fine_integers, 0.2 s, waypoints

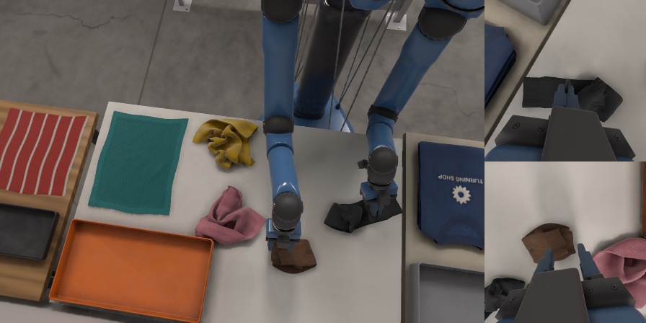R 699 -127 936, 34 3 -94, 8 -100 0, 48. L 546 164 914, 43 22 -88, 33 -94 -7, 5. Base. Camera 810 -212 2039, -31 -6 -95, -14 99 -1
69858,-12738,93564,-30760,-1258,-5449,4784,54640,16416,91352,-28679,-4590,-7074,459,0,0,0

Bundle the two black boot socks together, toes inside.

69836,-12726,93579,-30757,-1259,-5452,4785,55375,14322,91675,-28490,-3632,-7146,360,1,1,-1
